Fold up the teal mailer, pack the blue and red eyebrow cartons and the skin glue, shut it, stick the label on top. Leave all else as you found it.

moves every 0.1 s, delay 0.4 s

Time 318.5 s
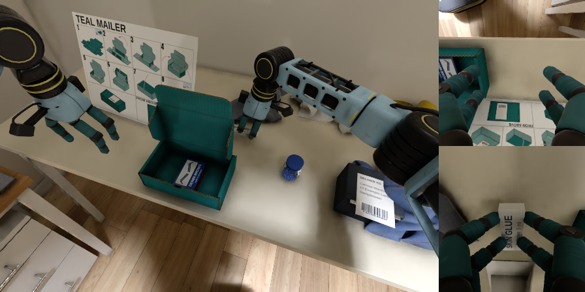C550 R527614359484598507463501407025t518480630i519520630m481514629r481486629e582562293 L433589325503600508406500533076t518546631i519454631m481454631r481546631e384554264 E502550

R507484439498534500500
R495490436498534500500
R486495435498535500500 L500500499
R481497435498535500500
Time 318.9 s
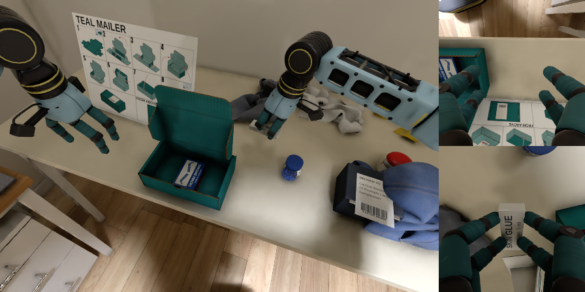C550 R538604345487598513434501425025t518480630i519520630m481514629r481486629e601558285 L433589325503600508406500533076t518546631i519454631m481454631r481546631e383554264 E502550

R476499437498535500500
R470500440499534501500
R460501448499534501500e468498523
R452501456499535501500
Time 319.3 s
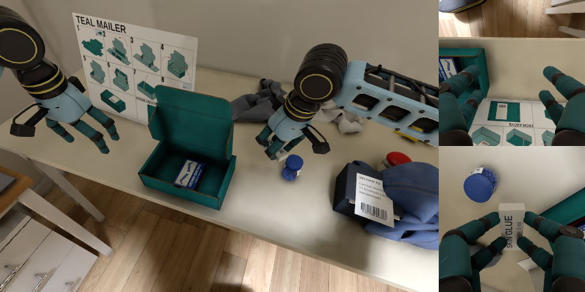C550 R535601324493598517410501457025t518480630i519520630m481514629r481486629e607558281 L433589325503600508406500533076t518546631i519454631m481454631r481546631e384554264 E502550

R444502467499535500500
R439503477499534500500e433495531
R437504492499527500500e430488525
R439504507500519501500e435487517
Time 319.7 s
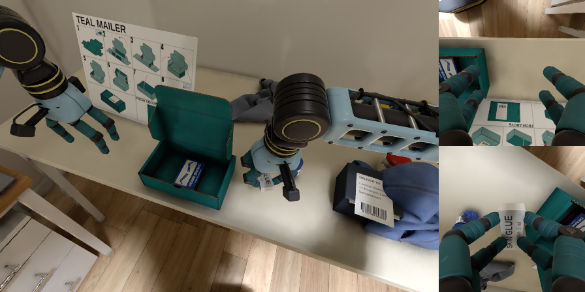C550 R523601306499598518400500496025t518480630i519520630m481514629r481486629e599557287 L433589326503600508406500533076t518546631i519454631m481454631r481546631e383554264 E502550

R445505524500511501500i500486496m500492497
R451506537
R456510545
R462516547
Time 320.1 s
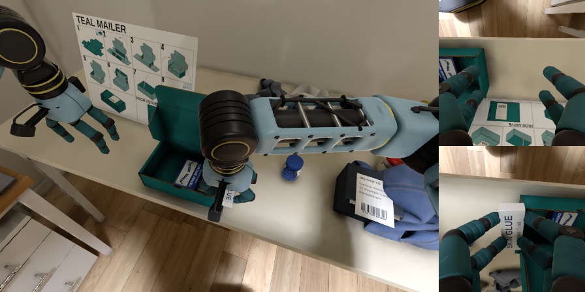C550 R503602302506598516404501529025t518480630i519520630m481514629r481486629e576554296 L433589325503600508406500533076t518546631i519454631m481454631r481546631e384554264 E502550

R473530540
R485542531
R494540518
R499529509
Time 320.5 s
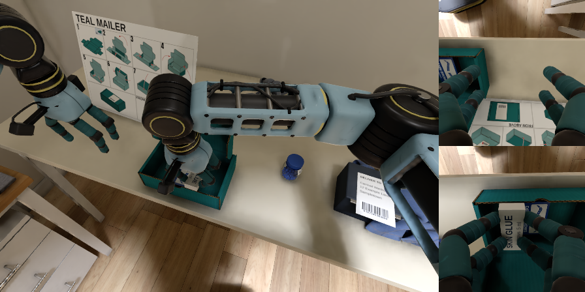C550 R487605315507599515406502534025t518480630i519521631m481514629r481486629e559554297 L433588325503600508406500533076t518546631i519454631m481454631r481546631e384553264 E502550

R501517502
R501509500t500506498i500489496m500494497r500506497
Rt500502499i500496499m500498499r500502499
R501503500t500499500i500501500m500501500r500499500
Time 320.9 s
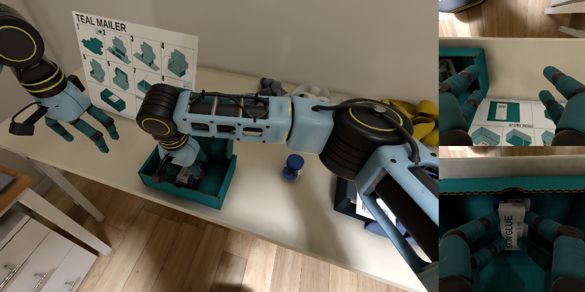C550 R483618323507599515406501534025t518480630i519521631m481514629r481486629e553560296 L433588325503600508406500533076t518546631i519454631m481454631r481546631e384553264 E502550

Rt500497500i500503500m500504501r500497501
Rt500495500i500505500m500506501r500495501
Rt500489500i500511500m500517502r500483502
Rt500492500i500508500m500520502r500479502
